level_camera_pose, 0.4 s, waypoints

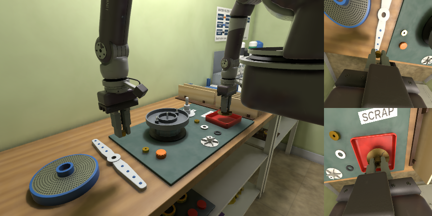R 305 326 816, 0 100 0, 74 0 67, 19. L -123 240 453, 0 100 0, 74 0 67, 17. Base. Camera 1266, -1 36 93, 100 3 0
R576581454500600500574500567019 L469560363500600500574500567017 B500500500

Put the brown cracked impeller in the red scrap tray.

R576589454500600500574500567009 L469560363500600500574500567007
